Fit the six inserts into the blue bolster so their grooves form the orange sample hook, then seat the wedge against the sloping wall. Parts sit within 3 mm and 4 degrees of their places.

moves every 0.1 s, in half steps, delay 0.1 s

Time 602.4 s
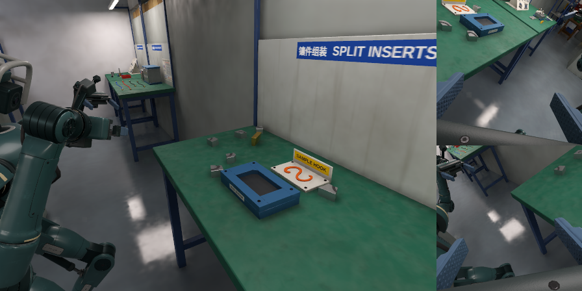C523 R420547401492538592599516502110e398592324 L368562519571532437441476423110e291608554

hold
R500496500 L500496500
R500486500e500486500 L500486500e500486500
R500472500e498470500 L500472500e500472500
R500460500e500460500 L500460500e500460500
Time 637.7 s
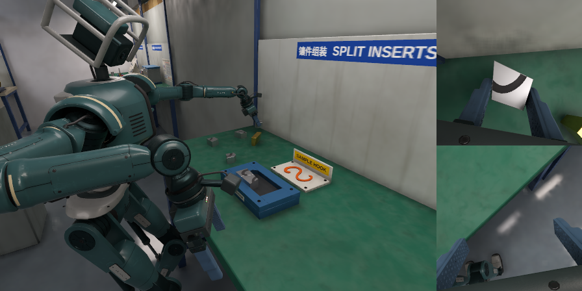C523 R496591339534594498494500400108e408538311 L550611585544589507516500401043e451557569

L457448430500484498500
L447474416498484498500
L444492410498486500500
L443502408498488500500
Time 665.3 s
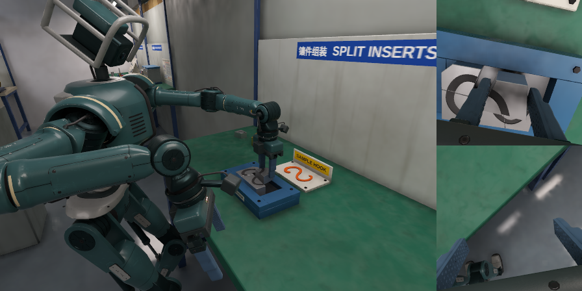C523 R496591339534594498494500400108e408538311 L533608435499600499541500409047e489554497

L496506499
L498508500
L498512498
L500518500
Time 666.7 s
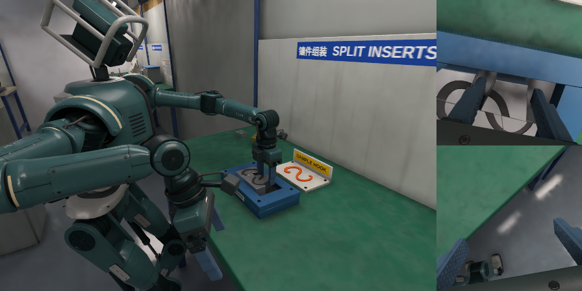C523 R496591339534594498494500400108e408538311 L533614435499600499541500409055e488557496

L500494502
L501468504500496500500
L499438508500488500500
L497422529498476498503
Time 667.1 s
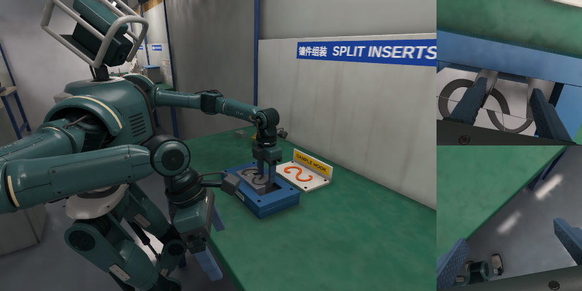C523 R496591339534594498494500400108e408538311 L533609436499600499543500410055e489554498

L495426554497466494500
L496456582497462492500
L495484600494462489500
L497500608491462485500
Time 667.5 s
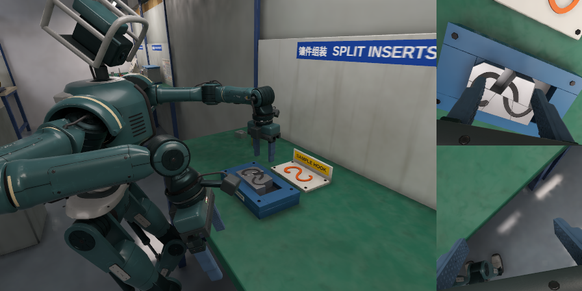C523 R496591339534594499494501400108e408538311 L533597447503600498561496421058e489550511

L497502608491464483503
L497502608493464483500
L497500608493464483500
L497500608495464483500
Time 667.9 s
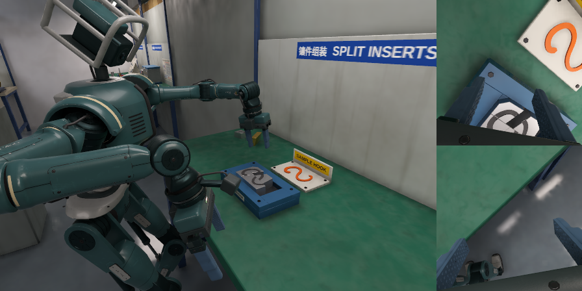C523 R496591339534594499494501400108e408538311 L532597471518598495580483442061e481552537

L497500610495464485503
L497498612496464487500
L495498611496464490500
L493500609497466496500
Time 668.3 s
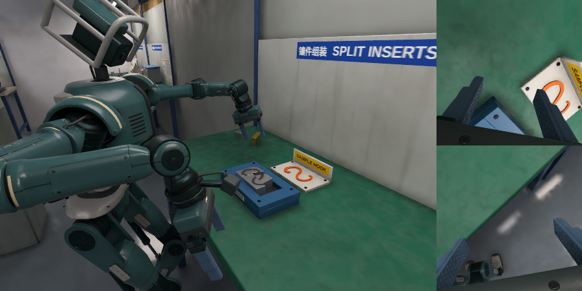C523 R496591339534594499494501400108e408538311 L532596496531595498590470468064e468554556

L493502611498464500500e444492549
L493500611497464505500e450488539
L491500611495464507504
L489502610494464511500
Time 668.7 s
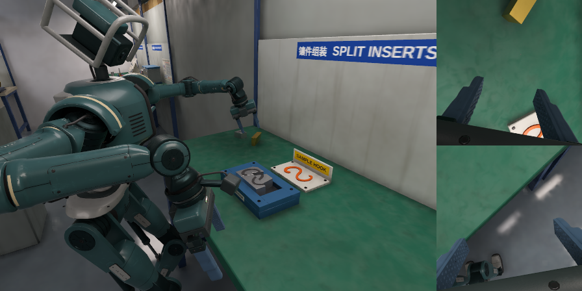C523 R496591339534594498494500400108e408538311 L531596520531595504595469494064e456552566

L489502610495464515500
L488500608493464517500
L487504610491464518503
L488516604491462516500
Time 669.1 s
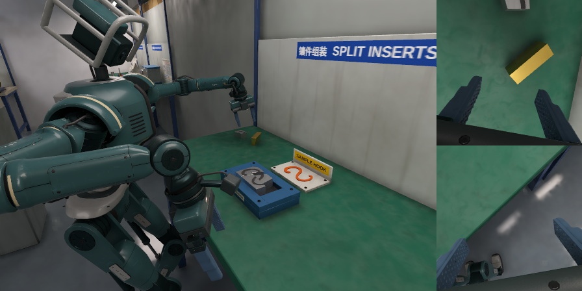C523 R496591339534594498494500400108e408538311 L528597545519598506595480522068e449551571

L489534597491460516500
L492552579492462514500
L492564560494466513500
L495556540495474509500
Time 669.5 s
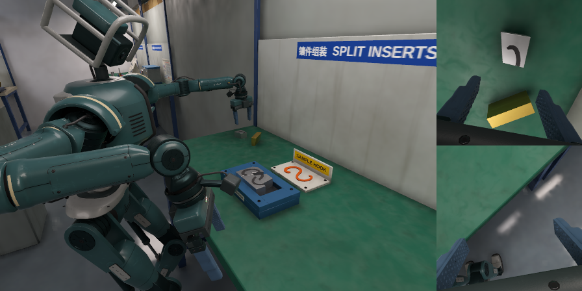C523 R496591339534594498494500400108e408538311 L526604566505600502586494550071e448553571

L498542523497482505500
L498522511
hold
L502500500
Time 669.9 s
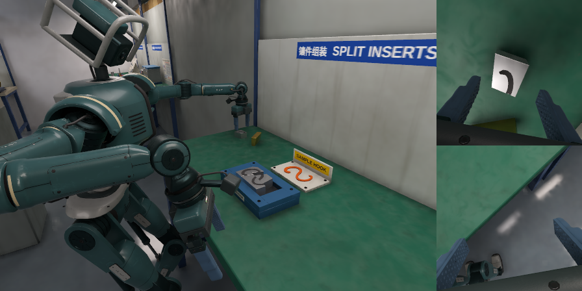C523 R496591339534594498494500400108e408538311 L525614572500600499578500562071e449556570

hold
hold
L494516501500500500494
L490534502500498500487
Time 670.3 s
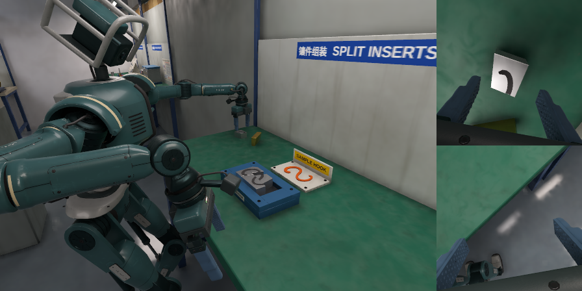C523 R496591339534594498494500400108e408538311 L525614572500600500578500562071e450556570

L492538501
L498532500
L500520500
hold
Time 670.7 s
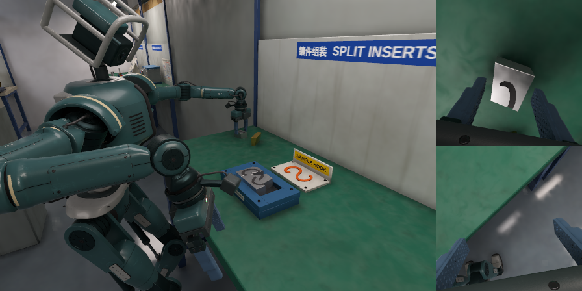C523 R496591339534594498494500400108e408538311 L524621572500600500578500563058e449558570

hold
L500498500500500500460
L500498500500500500460
L500500500500500500460
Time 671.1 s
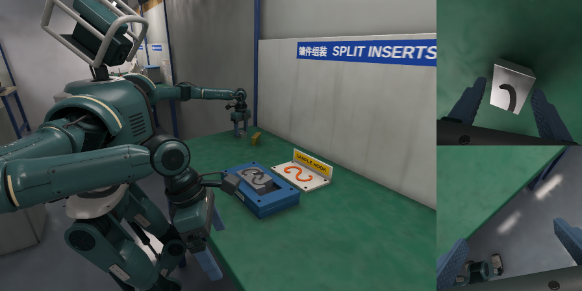C523 R496591339534594498494500400108e408538311 L524622572500600500578500563053e449558570

L500500500500500500460
L500500500500500500490
L500500500500500500490
L500500500500500500490
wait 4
L500466498500504500500
L501430492500510500500e497468507
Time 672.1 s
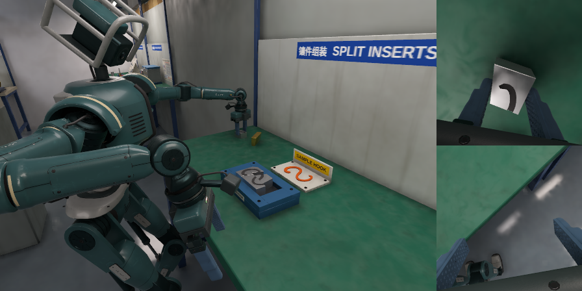C523 R496591339534594498494500400108e408538311 L524622572500600499578500563043e449558570

L504404479502520498500e499462506
L505402460503532495500
L508432432505536493500
L512468407505534491500
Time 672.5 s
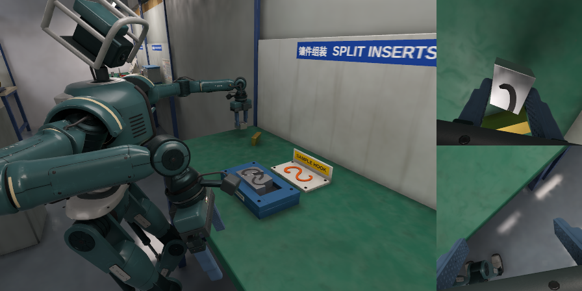C523 R496591339534594498494500400108e408539311 L525604567502600501587498550043e448552571

L514490392506534489500
L515496390507534484500
L515498390507532483500
L515498390505532483500
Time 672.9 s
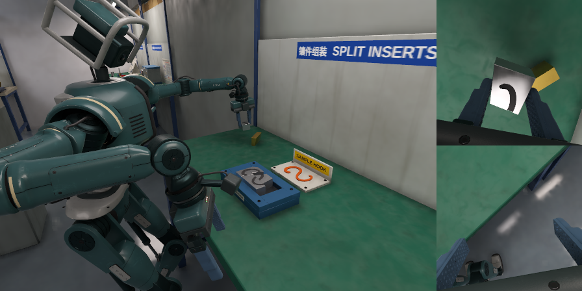C523 R496591339534594498494500400108e408539311 L528600542514599505596486522043e451553569

L513498390505532483500
L513498390505532483500
L513498388503532485500
L513496390502532489500
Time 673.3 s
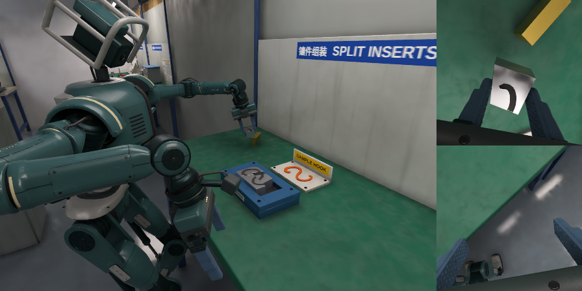C523 R496591339534594498494500400108e408539311 L530601521526596504597474501043e457554565

L513496388503532491500e551500454
L511498390503532493500e550498451
L511498388502532498500e551502444
L509500389502532502500e554500436
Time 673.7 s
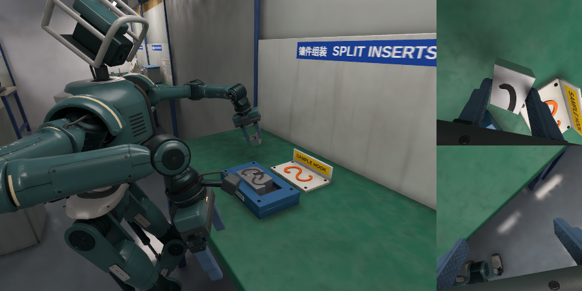C523 R496591339534594498494500400108e408538311 L533601493533594498591468474043e471555552

L507498389503532506500
L505498391504532510500
L508498393506532511500
L507498391508532513500
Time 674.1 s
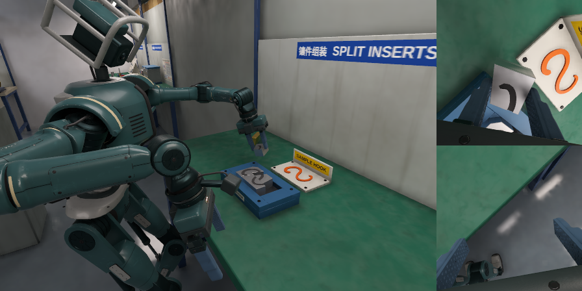C523 R496591339534594498494500400108e408538311 L535602471527596493585473454043e480555539

L506498393509530515500
L503498392509530517500
L506496393509532515500
L508496395509532515500
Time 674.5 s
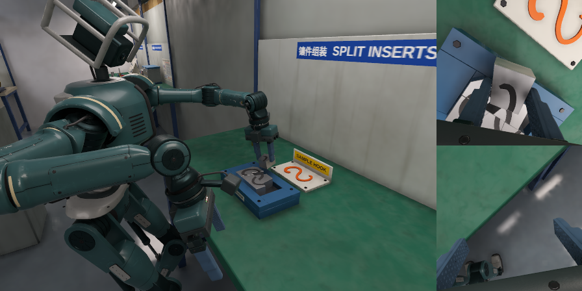C523 R496591339534594498494500400108e408538311 L536602444511599494571488431043e489553507

L507496411508526513500
L505496426508522509500
L504496451505514505500
L501496469503508504500
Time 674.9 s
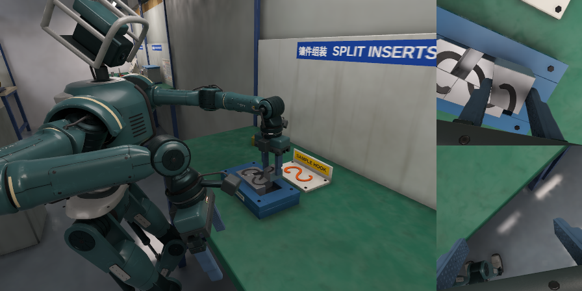C523 R496591339534594498494500400108e408538311 L537603427501600499558498418043e487550486

L502496486502504500500
hold
hold
L500496502500500500500
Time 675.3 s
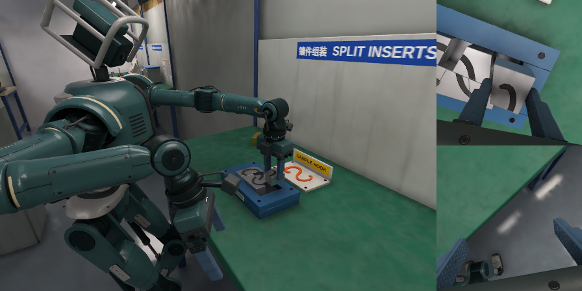C523 R496591339534594498494500400108e408538311 L536603422500600500554500416043e485549477

hold
L500498500
L498508500500500502500
L496518501498500502500
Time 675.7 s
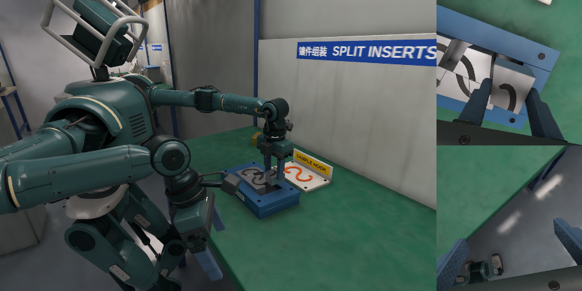C523 R496591339534594498494500400108e408538311 L537603422499600500554500416043e485549477

L498522502498500502500
L499522506
L491514516
L487502529
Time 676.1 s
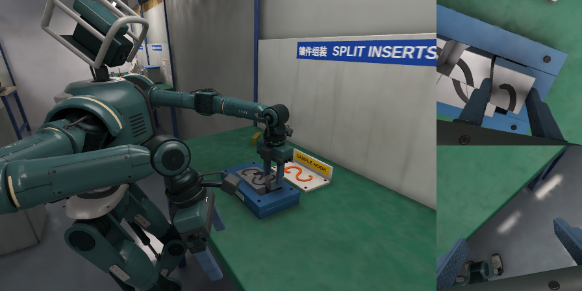C523 R496591339534594498494500400108e408538311 L536608423498600499554501416043e485552478

L487496531
L488496524
L490496514
L496496503
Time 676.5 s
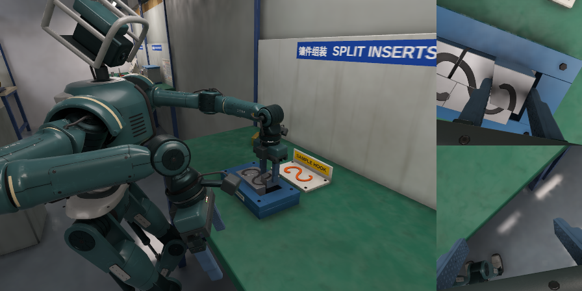C523 R496591339534594498494500400108e408538311 L534609429498600499554500416043e488554489

L503496485
L509496472
L506498475
L498500490
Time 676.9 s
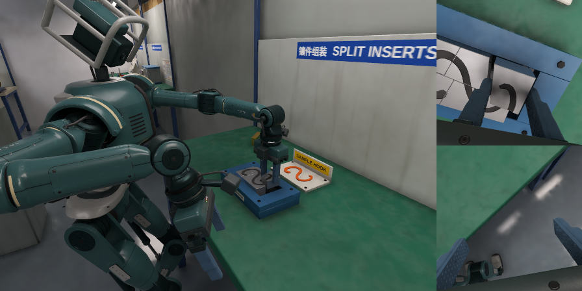C523 R496591339534594498494500400108e408538311 L535609426497600499554501416043e487553484

L496504499
L498508500
L500514498
L500516498
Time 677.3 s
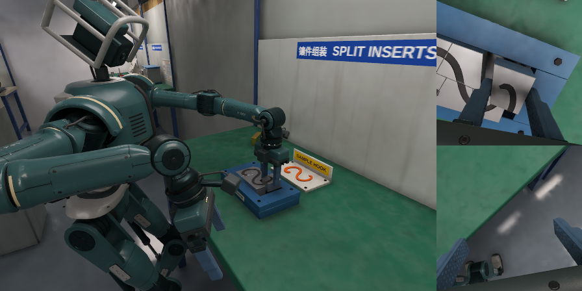C523 R496591339534594498494500400108e408538311 L534611425498600499554501416043e486555482

L498518500
L498516500
L498508500
hold
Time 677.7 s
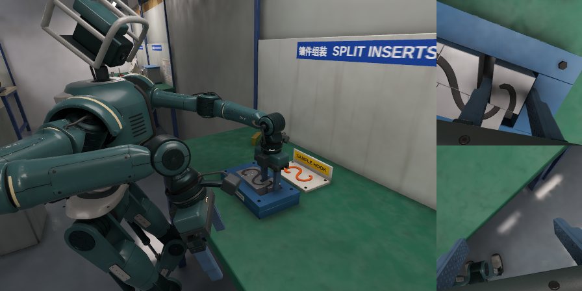C523 R496591339534594498494500400108e408538311 L534614425498600499554500416043e486556482

hold
L500502500
L500500502502502502514
L500500502500502502505
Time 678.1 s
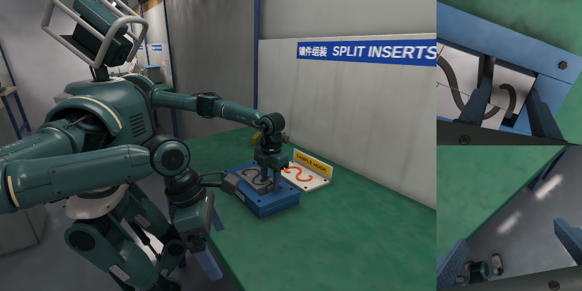C523 R496591339534594498494500400108e408538311 L534614425498600499554500416043e486556482

L500500502500500500500
hold
L500494500
L500468502500502500500
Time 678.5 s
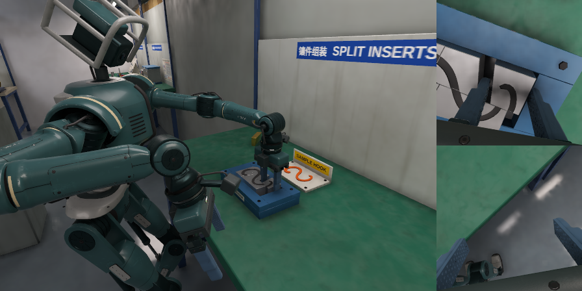C523 R496591339534594498494500400108e408538311 L534614425498600499554501416048e486556482

L499438508500506498507
L501424528501512494500
L503426550503520491509
L503456575500522488500
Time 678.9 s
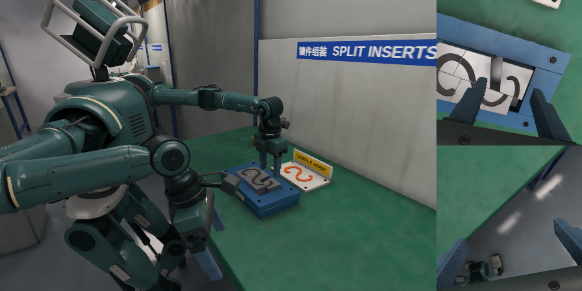C523 R496591339534594499494500400108e408538311 L535600429502600500548499412059e488550488

L504484593499522484505
L506500601499522482500
L506502601497522480504
L506502601499522480500
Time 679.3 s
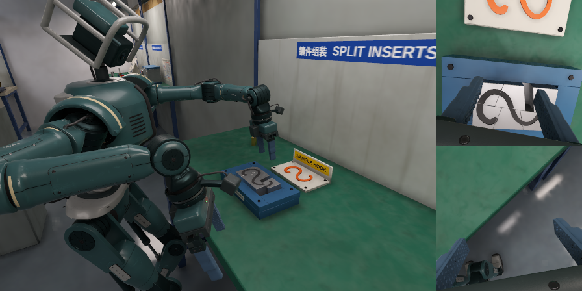C523 R496591339534594499494501400108e408538311 L536596450516599497531492405069e489548512

L506500603501520482505
L506498603503520483500
L506498605505520485505
L504500605508520488500
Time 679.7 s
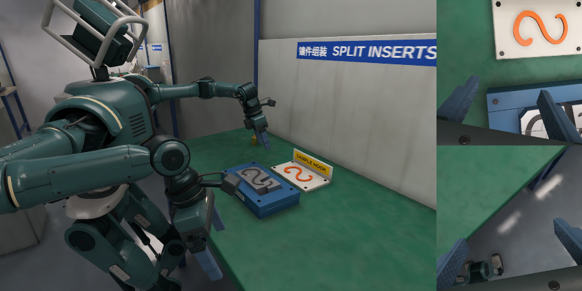C523 R496591339534594499494501400108e408538311 L538596473530595494515489402078e481549537

L502500605513518494505
L502500603514516498500
L502500603514516500505
L502500605514516502500
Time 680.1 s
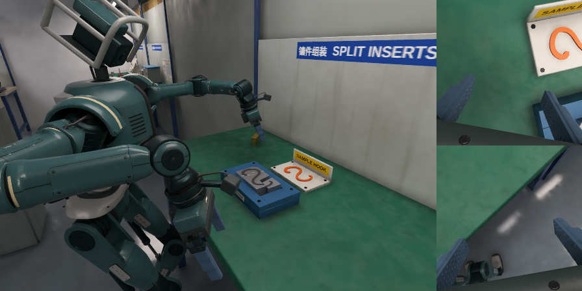C523 R496591339534594499494501400108e408538311 L539596496534594498500498400088e471549552

L502500605513516504505
L501500608511518504500
L500500604509518505504
L502500601505518505500
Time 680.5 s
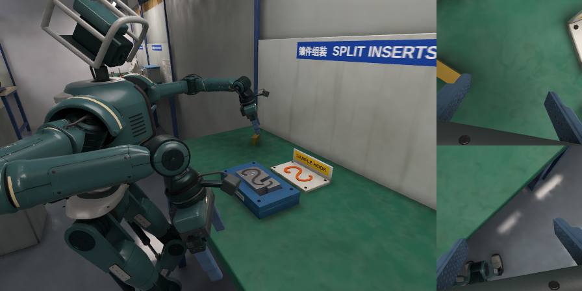C523 R496591339534594499494500400108e408538311 L539596520532595502486506401098e461549562

L501502599501520504506
L501514599498522502500
L500526593496524501504
L501540577494524499500
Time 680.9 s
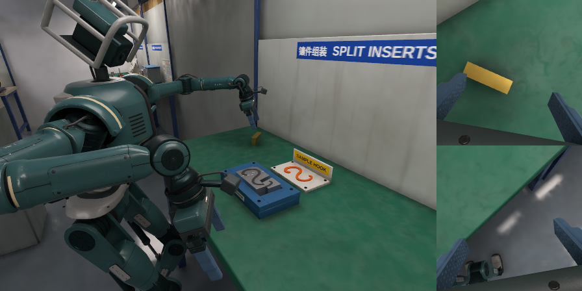C523 R496591339534594498494500400108e408538311 L540599544530595495468505405108e451550569

L502552559491522497500
L501550540493516497500e487508506
L500538524495510497500e494506503
L502518510498506498500
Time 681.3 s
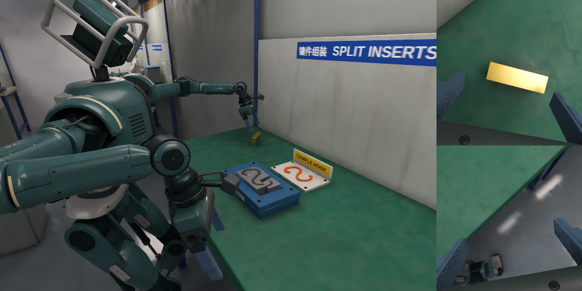C523 R496591339534594498494500400108e408538311 L540608553530594486457501410108e449552571

hold
hold
hold
hold
L501506484500502500500
